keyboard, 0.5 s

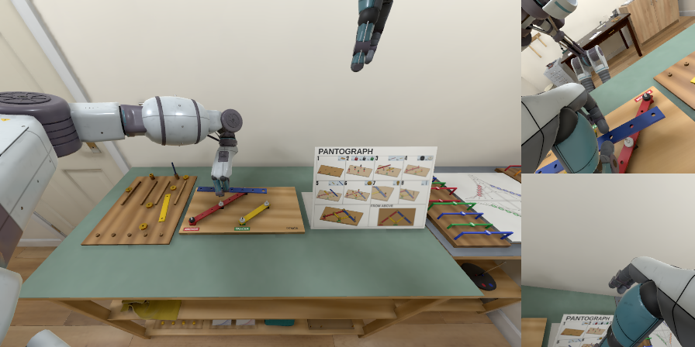R 208 41 434, 0 100 0, 45 0 89, 119, tips 21 -14 152, 30 130 154, 6 130 155. L -138 472 474, -1 100 -3, 0 3 100, 7, tips 24 -39 133, 26 -75 136, 9 -56 79. Base. Camera 571, 0 63 77, 100 0 0

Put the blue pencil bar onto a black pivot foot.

L> d114 f22 w8 e31 j1 x7
